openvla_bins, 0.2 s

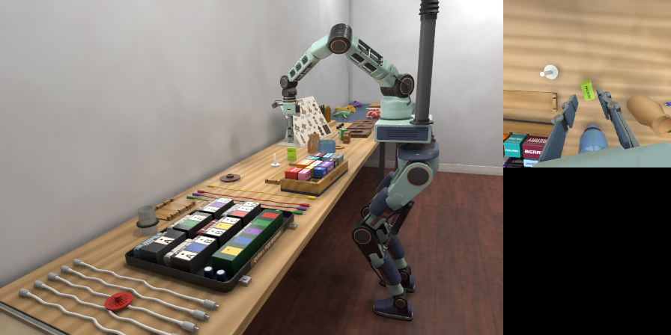R 202 -155 1753, 6 96 29, 19 -29 94, 46. Base. Camera 1235, -7 -96 -28

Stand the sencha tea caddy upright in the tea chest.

131 138 131 127 129 130 85 128 128 128
